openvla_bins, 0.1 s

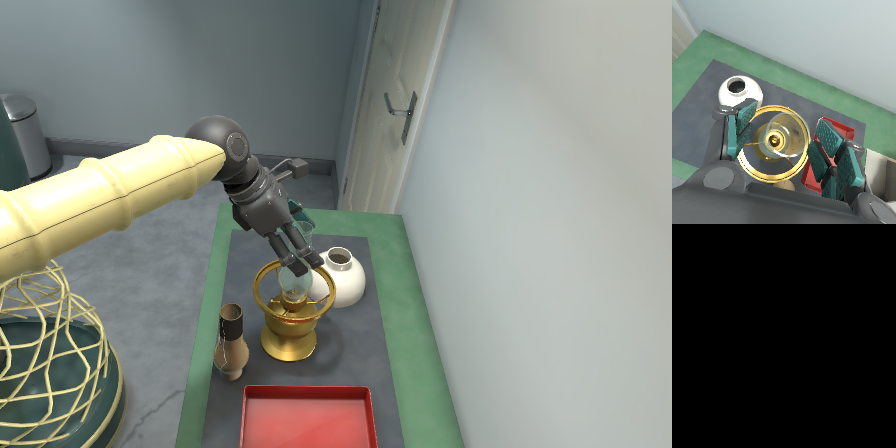R -55 36 798, 45 59 67, 20 66 -72, 76. Camera 809, 14 -76 -64

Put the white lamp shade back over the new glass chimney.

126 123 123 128 129 129 184
